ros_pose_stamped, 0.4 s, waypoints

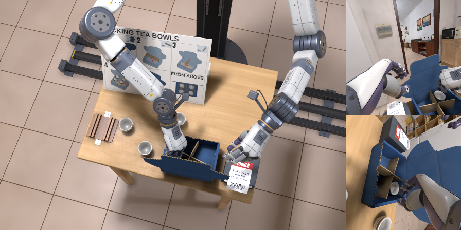R 663 -104 109, 27 -34 -90, 65 75 -9, 10, tips 16 33 125, 23 59 125, 6 58 125, -10 42 58, -21 40 53. L 688 99 254, 24 -60 -77, -89 18 -42, 23, tips 15 -28 124, 24 -66 126, 7 -66 125, -10 -40 66, -21 -39 59. Base. Camera 1000 18 1478, -32 -9 -94, -12 99 -5
right_pose: {position: {x: 0.6633, y: -0.1039, z: 0.1089}, orientation: {x: 0.329, y: 0.917, z: -0.120, w: 0.190}}
right_gripper: {position: 0.0103}
right_thumb: {thumb_x: 0.0159, thumb_y: 0.0332, thumb_z: 0.1246}
right_index: {index_x: 0.0231, index_y: 0.0594, index_z: 0.1255}
right_middle: {middle_x: 0.0058, middle_y: 0.0577, middle_z: 0.1249}
right_ring: {ring_x: -0.0101, ring_y: 0.0424, ring_z: 0.0582}
right_little: {little_x: -0.0214, little_y: 0.0400, little_z: 0.0530}
left_pose: {position: {x: 0.6884, y: 0.0994, z: 0.2537}, orientation: {x: 0.546, y: -0.765, z: 0.332, w: 0.080}}
left_gripper: {position: 0.0230}
left_thumb: {thumb_x: 0.0146, thumb_y: -0.0279, thumb_z: 0.1242}
left_index: {index_x: 0.0236, index_y: -0.0659, index_z: 0.1256}
left_middle: {middle_x: 0.0066, middle_y: -0.0660, middle_z: 0.1253}
left_ring: {ring_x: -0.0096, ring_y: -0.0403, ring_z: 0.0658}
left_little: {little_x: -0.0211, little_y: -0.0393, little_z: 0.0592}
base: {forward: 0.0000, left: 0.0000, turn_left: 0.000}

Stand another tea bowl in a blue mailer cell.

right_pose: {position: {x: 0.5753, y: -0.2499, z: 0.1016}, orientation: {x: 0.234, y: 0.941, z: -0.022, w: 0.245}}
right_gripper: {position: 0.0112}
right_thumb: {thumb_x: 0.0153, thumb_y: 0.0331, thumb_z: 0.1246}
right_index: {index_x: 0.0232, index_y: 0.0597, index_z: 0.1255}
right_middle: {middle_x: 0.0058, middle_y: 0.0592, middle_z: 0.1251}
right_ring: {ring_x: -0.0100, ring_y: 0.0397, ring_z: 0.0651}
right_little: {little_x: -0.0211, little_y: 0.0393, little_z: 0.0587}
left_pose: {position: {x: 0.6885, y: 0.0985, z: 0.2539}, orientation: {x: 0.546, y: -0.765, z: 0.332, w: 0.079}}
left_thumb: {thumb_x: 0.0147, thumb_y: -0.0279, thumb_z: 0.1242}
left_index: {index_x: 0.0236, index_y: -0.0660, index_z: 0.1256}
left_middle: {middle_x: 0.0066, middle_y: -0.0661, middle_z: 0.1252}
left_ring: {ring_x: -0.0097, ring_y: -0.0410, ring_z: 0.0654}
left_little: {little_x: -0.0210, little_y: -0.0399, little_z: 0.0585}
base: {forward: 0.0000, left: 0.0001, turn_left: 0.000}
